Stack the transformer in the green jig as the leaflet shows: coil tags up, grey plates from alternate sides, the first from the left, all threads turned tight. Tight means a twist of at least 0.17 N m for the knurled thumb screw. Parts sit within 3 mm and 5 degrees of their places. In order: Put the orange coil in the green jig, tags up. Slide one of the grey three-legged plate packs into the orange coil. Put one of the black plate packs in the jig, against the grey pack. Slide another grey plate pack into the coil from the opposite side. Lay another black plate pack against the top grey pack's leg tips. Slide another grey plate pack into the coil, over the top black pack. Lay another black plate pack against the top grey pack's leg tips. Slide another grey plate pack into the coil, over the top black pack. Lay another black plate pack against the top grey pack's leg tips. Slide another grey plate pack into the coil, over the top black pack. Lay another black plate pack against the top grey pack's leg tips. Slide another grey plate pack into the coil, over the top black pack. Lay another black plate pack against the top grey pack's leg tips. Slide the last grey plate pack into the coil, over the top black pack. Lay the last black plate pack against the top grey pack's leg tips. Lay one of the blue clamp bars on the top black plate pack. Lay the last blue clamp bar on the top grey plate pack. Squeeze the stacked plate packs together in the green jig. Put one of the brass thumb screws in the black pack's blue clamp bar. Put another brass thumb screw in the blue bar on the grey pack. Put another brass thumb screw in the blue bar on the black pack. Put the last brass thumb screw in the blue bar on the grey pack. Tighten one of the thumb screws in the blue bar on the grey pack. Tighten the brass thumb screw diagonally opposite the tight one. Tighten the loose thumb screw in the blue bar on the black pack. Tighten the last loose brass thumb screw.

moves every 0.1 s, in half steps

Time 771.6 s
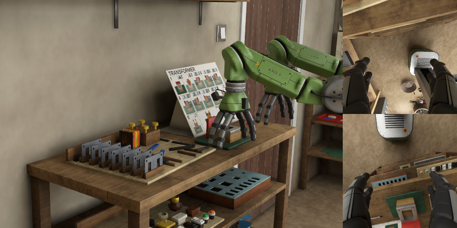C513 R600601680500600500424500435126t518426647i518574647m482574647r482426647e673553660 L552601604500600500576500565126t518574647i518426647m482426647r482574647e624561588

R503498501 L503498501
R501498520506492504500t500506500i500494500m500494500r500506500
R500498552517480507500t500512500i500489500m500489500r500511500
R499492590530466507500t500511500i500489500m500489500r500511500
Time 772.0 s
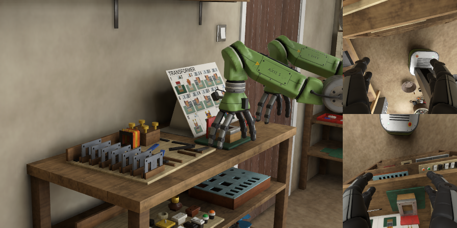C513 R599601689496600509432504427114t518435647i518565647m482565647r482435647e674554661 L552601604500600500576500565126t518574647i518426647m482426647r482574647e624561588

R499484624542452508500t500509499i500490499m500490499r500510499
R498472645552444505500t500506500i500489500m500489500r500511500
R503458656561440500500t500505500i500489500m500489500r500511500
R509440657567446495500t500505500i500488500m500488500r500512500
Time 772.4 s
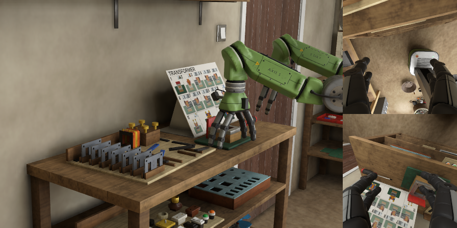C513 R598594722484589543467536413092t518444647i518552647m482552647r482448647e676556664 L552601604500600500576500565126t518574647i518426647m482426647r482574647e624561588

R514426655571456493500t500507500i500489500m500489500r500511500e522510511 L504498498
R519410647572464492500t500508500i500489500m500489500r500511500e523508510
R525398640574470491500t500508500i500488500m500488500r500512500e525510510
R531384630579474487500t500509500i500488500m500488500r500512500
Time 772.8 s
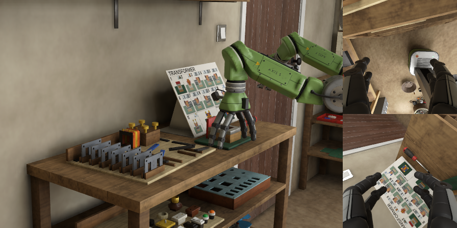C513 R601576752475563574489574433071t518452647i518540647m482540647r482461647e681557667 L552601604500600500576500565126t518574647i518426647m482426647r482574647e624561588

R538372618580476481500t500509500i500488500m500488500r500512500
R545360601582480476500t500509500i500488500m500488500r500512500
R549352583586484474500t500511500i500488500m500487500r500513500
R550352562586488471500t500512500i500487500m500487500r500513500
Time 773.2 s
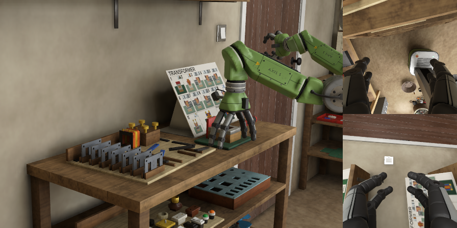C513 R611541777468510594515599495041t518467647i518523647m482523647r482477647e686560670 L552601604500600500576500565126t518574647i518426647m482426647r482574647e624561588

R551352542586490470500t500512500i500494500m500494500r500506500
R546362519584492466500t500512500i500494500m500494500r500506500
R540378500582494462500t500512500
R532400484579494457500t500508497i500485495m500485495r500515495
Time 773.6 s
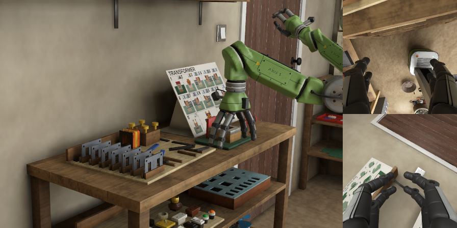C513 R619514780460469586536581546020t518480647i518516647m482516647r482484647e691562672 L552601604500600500576500565126t518574647i518426647m482426647r482574647e624561588

R525418474577496449500t500502500i500499500m500499500r500501500
R517444467574500446500t500504499i500495498m500496498r500504498
R511466461572500443500t500501501i500506502m500506502r500494502
R505492461567500438500i500504501
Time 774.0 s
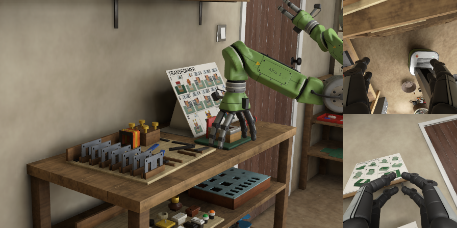C513 R622500772438447558560516579011t518485646i518512646m482512646r482488646e695562673 L552601604500600500576500565126t518574647i518426647m482426647r482574647e624561588

R501514463564500436500
R503538467561500435500
R507558474557500432500
R513578482553500428500
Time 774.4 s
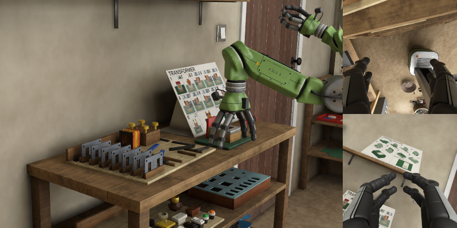C513 R622511765415464538552452571014t518485646i518515646m482515647r482485647e699564674 L552601604500600500576500565126t518574647i518426647m482426647r482574647e624561588

R522596486551498424500e520496508
R535610493548496423500e520496508
R546618499546496423500e518498509
R562626502545492421500e515498508
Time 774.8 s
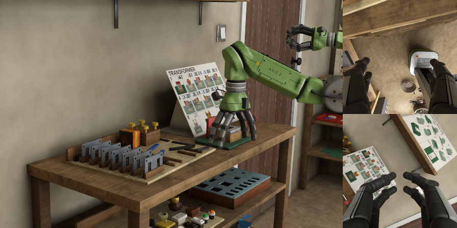C513 R630537764405504531510411545014t518485646i518515646m482515647r482485647e703564675 L552601604500600500576500565126t518574647i518426647m482426647r482574647e624561588

R575626502544488419500e515496508
R591626503539486419500e514496506
R606628502535482419500
R619620495529478420500
